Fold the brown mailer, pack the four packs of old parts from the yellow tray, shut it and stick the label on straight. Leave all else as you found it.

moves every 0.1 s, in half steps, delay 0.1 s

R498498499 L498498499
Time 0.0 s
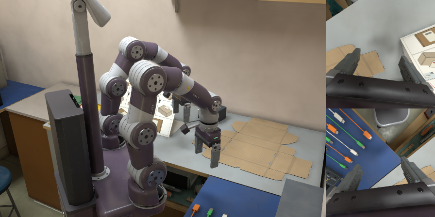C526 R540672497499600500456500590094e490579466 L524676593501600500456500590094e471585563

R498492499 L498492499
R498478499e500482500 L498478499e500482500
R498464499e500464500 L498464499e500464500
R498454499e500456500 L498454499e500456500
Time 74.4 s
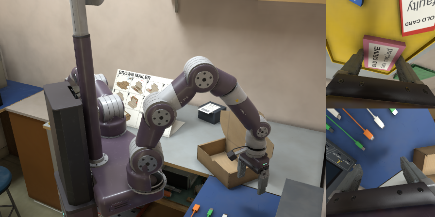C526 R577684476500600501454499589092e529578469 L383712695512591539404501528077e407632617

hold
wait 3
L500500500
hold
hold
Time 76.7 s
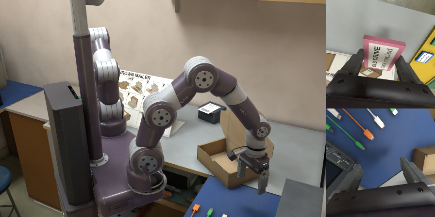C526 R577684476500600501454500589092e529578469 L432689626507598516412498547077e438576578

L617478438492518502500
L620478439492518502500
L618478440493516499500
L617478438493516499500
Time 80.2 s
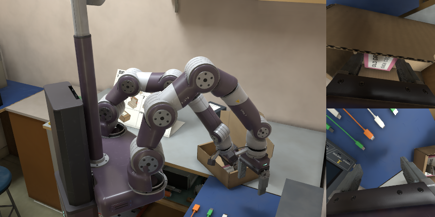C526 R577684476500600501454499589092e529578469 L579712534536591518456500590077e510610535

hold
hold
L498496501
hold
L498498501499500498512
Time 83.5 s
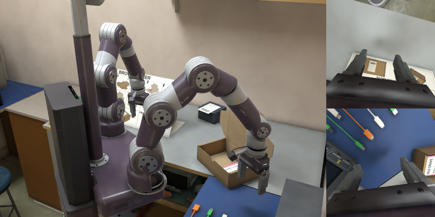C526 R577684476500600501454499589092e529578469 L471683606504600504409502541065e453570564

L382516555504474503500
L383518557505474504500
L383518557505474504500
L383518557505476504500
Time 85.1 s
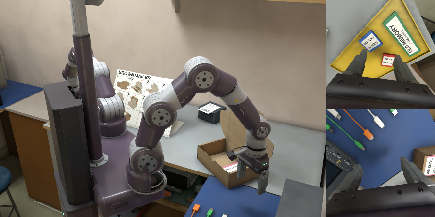C526 R577684476500600501454499589092e529578469 L377699663498599515402501482065e411602604

L460506527504494503500
L489500506
hold
hold
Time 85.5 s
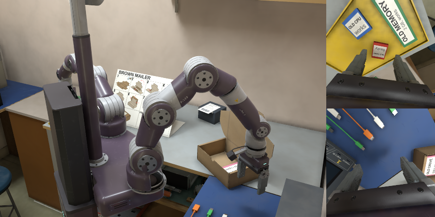C526 R577684476500600501454499589092e529578469 L369700669497599517402500478065e405612608

hold
hold
L501500497
L503498496
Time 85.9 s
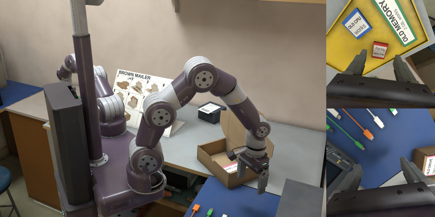C526 R577684476500600501454500589092e529578469 L369701669497599517402500478065e405612608

hold
hold
hold
L500532504500504500500
L500562509500506500500
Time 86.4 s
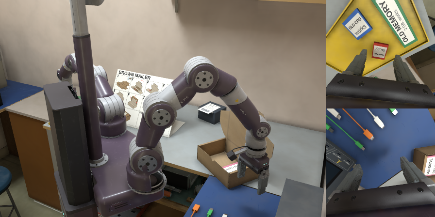C526 R577684476500600501454499589092e529578469 L369701669496598517402500479065e405614609

L501560506
L501540502
L501518497
hold
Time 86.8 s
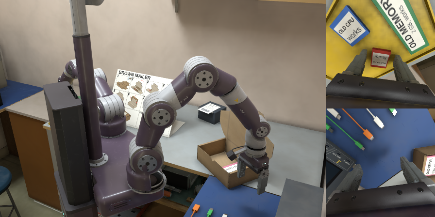C526 R577684476500600501454500589092e529578469 L369713670497599516402500481065e404621611

L501498497
L502498499500500500460
L500498500500500500460
L500498500500500500460
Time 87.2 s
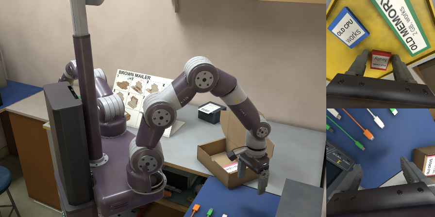C526 R577684476500600501454499589092e529578469 L369713670497599517402500481044e404621611

L501498497500500500490
L501498497500500500490
L501498497500500500490
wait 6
L501496497
hold
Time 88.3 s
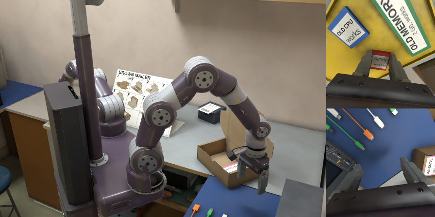C526 R577684476500600501454499589092e529578469 L369713670497599517402500481042e404621611

hold
hold
L506464494
L516436487
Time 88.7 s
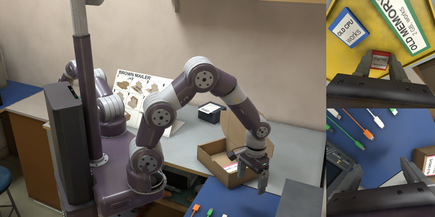C526 R577684476500600501454500589092e529578469 L370713670497599516402500481042e404621611

L537436468500504500500
L560452451497508499500
L579464436495510498500
L592470427492512498500
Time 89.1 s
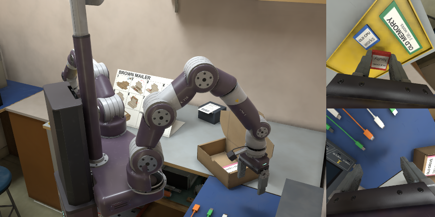C526 R577684476500600501454500589092e529578469 L381700660497599516401499485042e412602604

L598472421492512498500
L600474420492512498500
L603476421492512498500
L605476425492512498500
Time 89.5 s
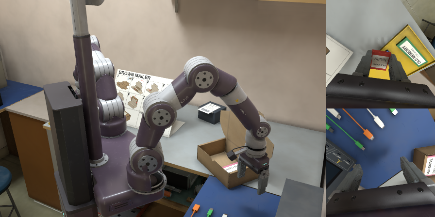C526 R577684476500600501454500589092e529578469 L402695644498599512400499494042e424587594

L607476428494516497500
L608478432495522498500
L611480437495526498500
L612480439495526498500
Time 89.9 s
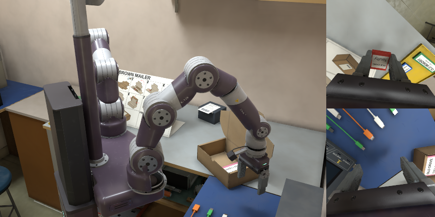C526 R577684476500600501454500589092e529578469 L425690629499600509400499509042e437578583

L613480440495524498500
L613480440495524498500
L613480440496524497500
L612480441496526497500
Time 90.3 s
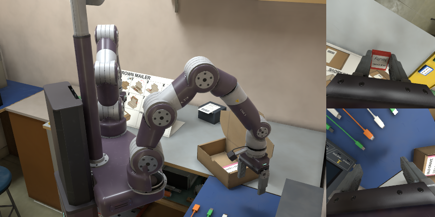C526 R577684476500600501454500589092e529578469 L450686617499600507403498526042e448573572

L612482441494526497500
L612482443494526497500
L612484441496524497500
L612488439496524497500
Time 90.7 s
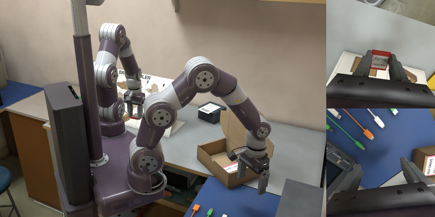C526 R577684476500600501454500589092e529578469 L474682604500600504410498543042e454571564

L612494439497526495500
L612498439499528494500
L610500435501528493500
L610502435501528493500
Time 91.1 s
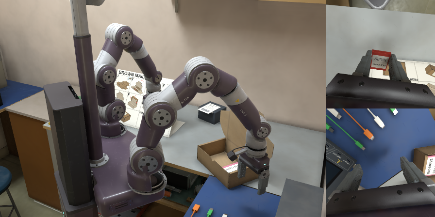C526 R577684476500600501454500589092e529578469 L498682591502600505420498560042e462571561

L610504435500528496500
L610506435500526496500
L611506437501526493500
L612506439501528493500
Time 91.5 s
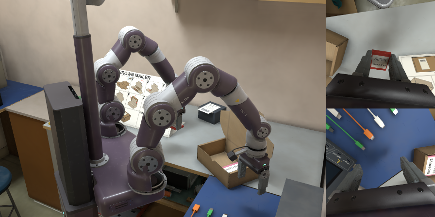C526 R577684476500600501454499589092e529578469 L522683577505600506433499575042e475575559

L613508440501524493500
L615512444502520492500
L617512447502518492500
L614514449502518492500
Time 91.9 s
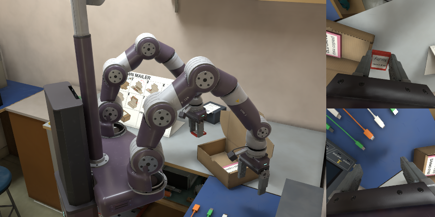C526 R577684476500600501454499589092e529578469 L544685566509599507444499583042e486580556

L604516457503518489500
L592524464503516489500
L579554477501510493500
L567582489500506496500
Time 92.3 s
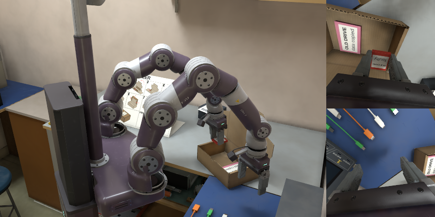C526 R577684476500600501454499589092e529578469 L565690557514599508454499589042e500589551

L539590497
L513580500
L500560500
L497540499
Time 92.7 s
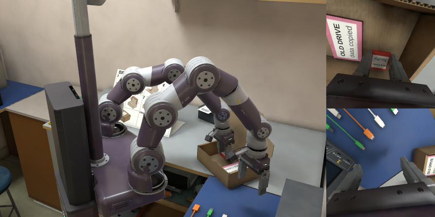C526 R578684476500600501454499589092e529578469 L572710556515599508456500590042e513606551

L497520499
hold
L498500501
hold
hold
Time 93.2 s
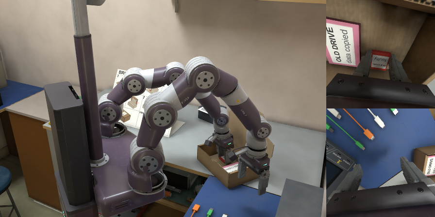C526 R577684476500600501454499589092e529578469 L572713556516598508456500590042e513608551

hold
L496498502
L495498503
hold
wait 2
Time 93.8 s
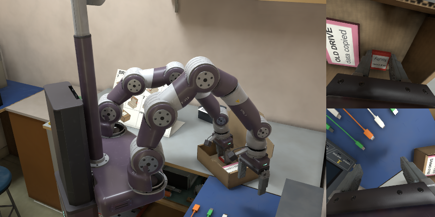C526 R577684476500600501454499589092e529578469 L572713556516598508456500590042e513607551

L498498501500500500512
hold
hold
hold
L497478499
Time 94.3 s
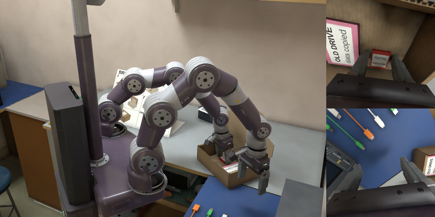C526 R577684476500600501454499589092e529578469 L572713556516598508456500590054e513607551

L497442499
L486410499
L469396497
L446406505501502502506
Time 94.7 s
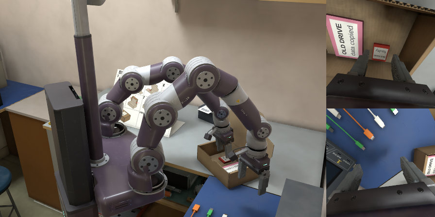C526 R578684476500600501454499589092e529578469 L570699556516598508456500590054e506596551

L420436521498506505500
L399462537496510509507
L386474546497512511500
L380480552497512511507
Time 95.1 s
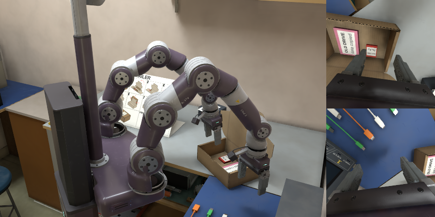C526 R577684476500600501454499589092e529578469 L553687561513599505461500592067e491583554

L378484555497512511500
L379486557497514511500
L380488559499518510500
L381490561499520507500
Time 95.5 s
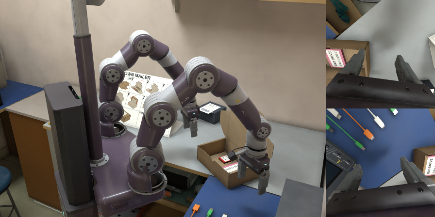C526 R577684476500600501454499589092e529578469 L531684572509600502469500595074e479576558

L380492563499520507500
L381494565501520506500
Re500502500 L382494564501520506500e452482512
Re500504500 L382496564501520506500e464482517
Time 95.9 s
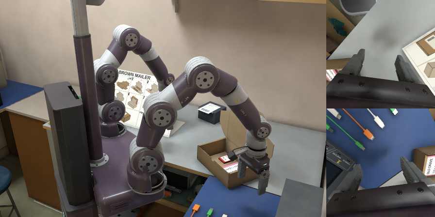C526 R577684476500600501454499589092e529578469 L503682588506600500486500599074e462571562

L382498564500520509500e467488518
L381502563501518506500e468498520
L381506561503518505500e469502522
L381512558503518505500e469506531
